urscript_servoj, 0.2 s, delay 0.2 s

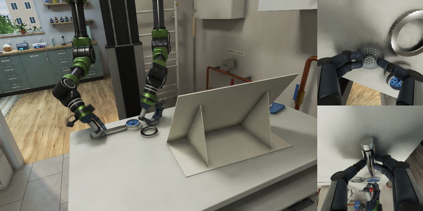R joints 11 6 78 42 -56 155, 541 -186 23, -6 47 -88, -99 -14 -1, 16, tips 0 -17 145, 12 17 146, -12 14 145. L joints -17 6 80 28 -59 131, 514 46 9, -2 3 -100, 54 -84 -4, 27, tips 0 22 128, 12 -22 130, -12 -22 130. Torso joints 781. Base. Camera 1327 -82 480, -89 18 -43, 23 97 -8
servoj([0.1945, 0.0986, 1.3666, 0.7333, -0.9772, 2.7139]) # right
rq_move(223) # right
set_thumb([0.000, -0.017, 0.145]) # right
set_index([0.012, 0.017, 0.146]) # right
set_middle([-0.012, 0.014, 0.145]) # right
servoj([-0.2980, 0.1084, 1.4012, 0.4814, -1.0293, 2.2872]) # left
rq_move(200) # left
set_thumb([0.000, 0.022, 0.128]) # left
set_index([0.012, -0.022, 0.130]) # left
set_middle([-0.012, -0.022, 0.130]) # left
set_torso([0.781])
set_base([0.000, 0.000, 0.0000])

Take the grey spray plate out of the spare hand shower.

servoj([0.1937, 0.0990, 1.3657, 0.7319, -0.9770, 2.7140]) # right
rq_move(254) # right
set_thumb([0.000, -0.005, 0.141]) # right
set_index([0.012, 0.004, 0.141]) # right
set_middle([-0.012, 0.007, 0.143]) # right
servoj([-0.2992, 0.1000, 1.4727, 0.4641, -1.0856, 2.3218]) # left
rq_move(197) # left
set_thumb([0.000, 0.024, 0.129]) # left
set_base([0.000, 0.000, -0.0001])
